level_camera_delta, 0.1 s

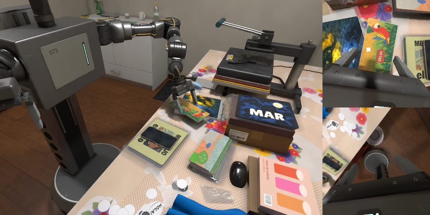R -355 308 317, 0 100 0, -89 0 -46, 110. L 139 566 769, 34 86 -39, -75 -1 -67, 105. Camera 627, 0 60 80, 100 0 0

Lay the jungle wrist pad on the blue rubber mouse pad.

R500500500 L521503532500480500495
